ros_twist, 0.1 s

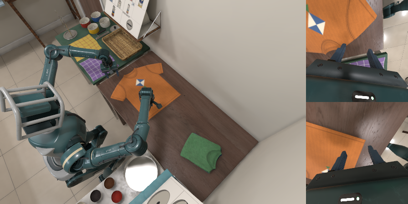R 521 -197 118, -1 0 -100, -88 -47 1, 65. L 507 191 135, 0 0 -100, -86 51 0, 65. Base. Camera 246 -623 1143, 28 39 -88, 74 -67 -5

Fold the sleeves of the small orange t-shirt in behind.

right_twist: {linear: {x: 0.036, y: 0.003, z: -0.055}, angular: {x: 0.00, y: 0.01, z: -0.61}}
right_gripper: {position: 0.060}
left_twist: {linear: {x: 0.073, y: 0.006, z: -0.073}, angular: {x: 0.00, y: 0.01, z: 0.57}}
left_gripper: {position: 0.060}
cmd_vel: {linear: {x: 0.000, y: 0.000}, angular: {z: 0.00}}
